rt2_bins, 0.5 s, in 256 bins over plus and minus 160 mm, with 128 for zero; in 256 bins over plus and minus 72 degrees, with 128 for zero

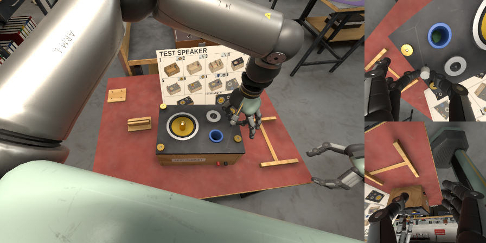R 363 -371 964, -6 57 -82, -99 -11 -1, 70, tips 0 -45 145, 23 44 147, 0 43 147, -23 43 147. L 467 -99 989, 0 1 -100, 40 92 1, 14, tips 0 17 144, 23 -78 145, 0 -16 146, -23 -78 145. Base. Camera 122 12 1472, 52 12 -85, 23 -97 0

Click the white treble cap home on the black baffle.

0 128 128 128 128 128 128 112 128 128 128 128 128 128 128 128 128 128 128 128 125 130 124 128 128 128 254 128 128 128 128 128 128 128 128 128 128 128 128 128 128 128
